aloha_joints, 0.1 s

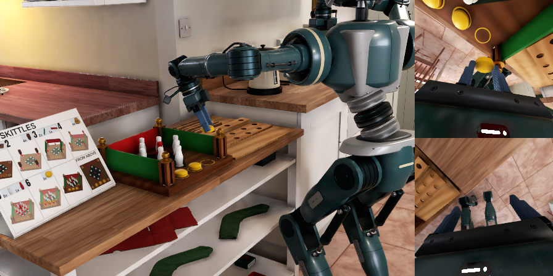R joints 120 41 -93 108 -63 98 -112, 389 -150 1049, 0 0 -100, 0 -100 0, 110. L joints 79 118 -86 111 -71 98 46, 171 502 876, -23 -31 -92, 80 -60 0, 39. Torso joints 306. Base. Camera -1144 1167 1295, 85 -43 -30, -46 -89 -4
[1.371, 2.056, -1.503, 1.944, -1.238, 1.706, 0.810, 0.36, 2.095, 0.719, -1.628, 1.889, -1.103, 1.719, -1.946, 1.00, 0.306, 0.000, 0.000, 0.000]

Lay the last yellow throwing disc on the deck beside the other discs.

[1.363, 2.061, -1.631, 1.912, -1.281, 1.582, 0.776, 0.30, 2.093, 0.720, -1.629, 1.891, -1.105, 1.717, -1.946, 1.00, 0.307, 0.000, 0.000, 0.000]
